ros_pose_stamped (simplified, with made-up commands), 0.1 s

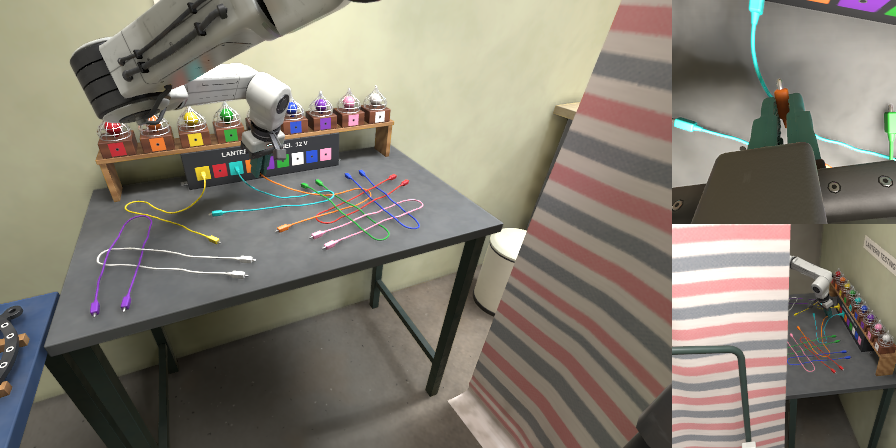R 833 42 900, 36 14 -92, 35 -94 0, 11. Base. Camera -33 187 1309, 76 -33 -56, -39 -92 1
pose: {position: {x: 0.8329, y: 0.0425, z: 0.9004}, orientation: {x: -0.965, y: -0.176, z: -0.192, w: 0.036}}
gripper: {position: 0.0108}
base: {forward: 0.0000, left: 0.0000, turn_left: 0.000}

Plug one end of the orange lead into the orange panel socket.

pose: {position: {x: 0.8610, y: 0.0416, z: 0.8960}, orientation: {x: -0.978, y: -0.060, z: -0.199, w: 0.011}}
gripper: {position: 0.0000}
